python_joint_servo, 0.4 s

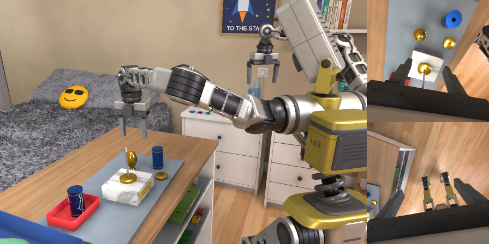R joints 131 4 -99 72 -49 98 -113, 402 29 326, 0 0 -100, 0 -100 0, 110. L joints 41 125 -49 94 115 -87 132, 213 601 198, -1 0 -100, -42 -91 0, 68. Torso joints 314. Base. Camera -721 622 568, 92 -20 -34, -21 -98 0
right.servo_j([2.291, 0.075, -1.735, 1.250, -0.859, 1.709, -1.977])
right.gripper.move(0.110)
left.servo_j([0.719, 2.188, -0.860, 1.639, 2.015, -1.510, 2.310])
left.gripper.move(0.068)
torso.move(0.314)
base.move(0.000, 0.000, 0.000)

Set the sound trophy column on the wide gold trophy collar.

right.servo_j([2.291, 0.076, -1.735, 1.251, -0.859, 1.709, -1.977])
left.servo_j([0.628, 2.059, -0.776, 1.834, 1.925, -1.392, 2.525])
